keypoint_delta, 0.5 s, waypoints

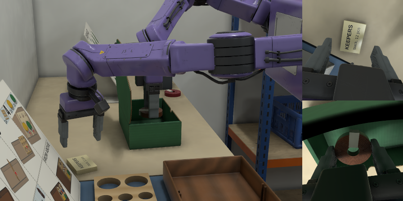R 0 395 1183, 0 100 1, -19 -1 98, 67. L -177 400 973, -10 98 18, 87 0 49, 77. Base. Camera 484, 0 30 96, 100 0 0

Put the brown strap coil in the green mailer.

R501509492497498507501500487 L500500501500500500500500500 B500500500
